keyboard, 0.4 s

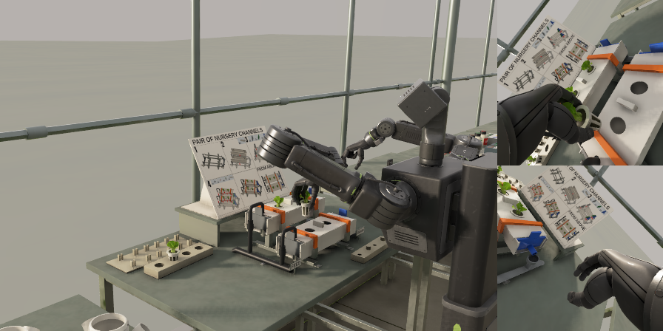R 414 489 2002, -13 99 5, -92 -14 37, 27, tips 12 19 104, 20 59 106, 6 60 106, -8 34 56, -18 33 50. L 201 536 1651, -11 99 2, 49 7 -87, 31, tips 13 -16 105, 17 -60 106, 3 -59 105, -10 -53 102, -23 -56 92. Base. Camera 1545, 0 24 97, 100 -2 0

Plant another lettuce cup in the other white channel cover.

L> d7 f32 w5 x2
